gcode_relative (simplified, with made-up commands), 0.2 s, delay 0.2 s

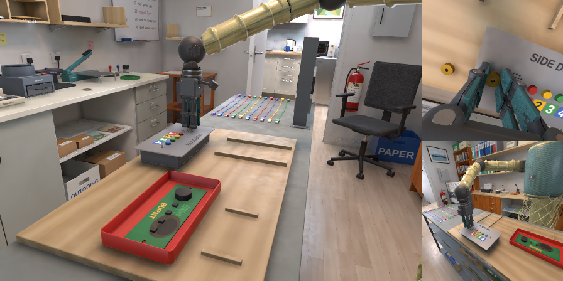R 870 -37 89, 0 1 -100, -36 93 1, 22. Camera 235 671 367, 57 -74 -34, -78 -62 3

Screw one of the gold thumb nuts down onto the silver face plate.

G91 G1 X0.0 Y-0.1 Z0.0 A0.0 B0.0 C-22.4 S17.0
